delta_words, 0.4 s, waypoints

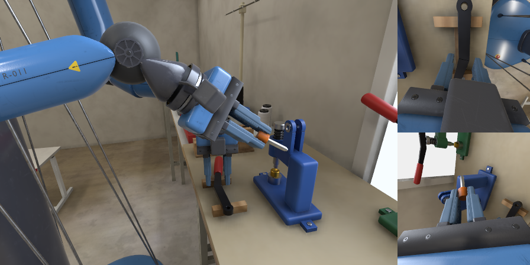R 89 139 330, 79 59 14, -49 76 -43, 16. L 34 309 464, 1 99 -14, -100 0 -1, 36. Base. Camera 358, -2 37 93, 100 4 0

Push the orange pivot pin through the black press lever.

R right 0 close 16 L down 24 B500500500
